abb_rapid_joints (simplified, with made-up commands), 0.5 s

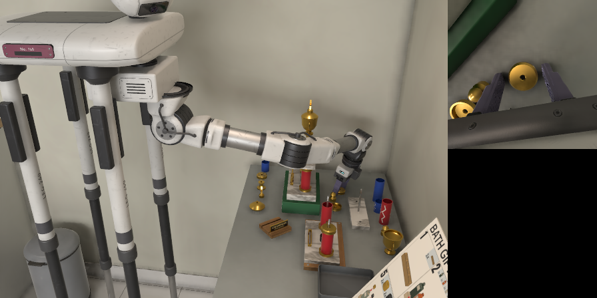R joints 2 78 -97 58 -82 79 -96, 763 326 16, -22 12 -97, 49 87 0, 57. Torso joints 667. Base. Camera 625 -1096 856, -19 88 -44, 98 20 -3
MoveAbsJ [2.2,78.3,-96.8,58.2,-81.7,79.3,-96.2], v10, fine, tool0;
g_MoveTo 57.1;
Set_torso [666.7];
Set_base [0.0,0.0,0.0];

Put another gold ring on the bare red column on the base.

g_MoveTo 36.1;
Set_base [-0.2,0.0,0.0];
